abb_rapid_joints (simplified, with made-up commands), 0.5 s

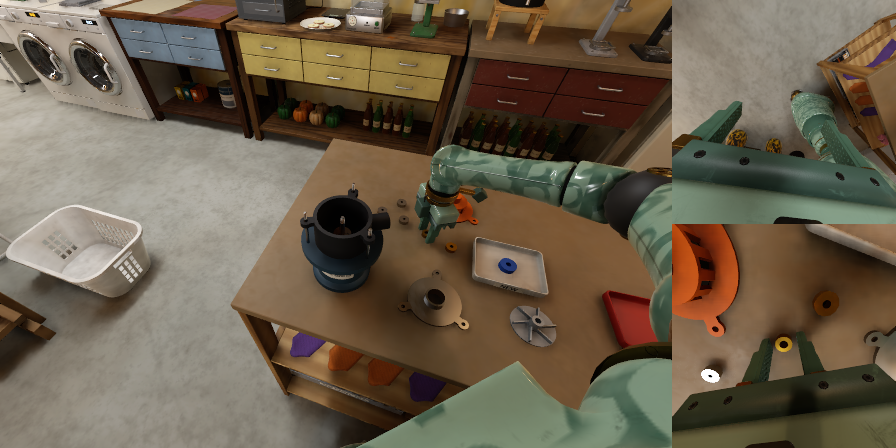R joints 59 59 -75 80 99 -85 -33, 470 -427 13, 1 0 -100, -98 21 -1, 34. L joints 131 71 -107 104 154 -132 81, 404 402 358, 0 0 -100, 0 -100 0, 110. Torso joints 389. Base. Head -23 48. Camera 121 -31 574, 61 -26 -74, -39 -92 0
T_ROB_R: MoveAbsJ [59.5,59.1,-75.0,79.8,99.2,-84.6,-32.9], v10, fine, tool0;
T_ROB_R: g_MoveTo 34.3;
T_ROB_L: MoveAbsJ [130.9,71.4,-106.6,104.0,153.8,-132.0,81.3], v10, fine, tool0;
T_ROB_L: g_MoveTo 110.0;
Set_torso [389.1];
Set_base [0.0,0.0,0.0];
Set_head [-22.9,48.1];

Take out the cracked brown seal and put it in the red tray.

T_ROB_R: MoveAbsJ [65.3,63.0,-73.9,87.9,105.2,-94.3,-25.9], v150, fine, tool0;
T_ROB_R: g_MoveTo 48.3;
T_ROB_L: MoveAbsJ [130.8,71.5,-106.6,104.0,153.8,-132.0,81.2], v10, fine, tool0;
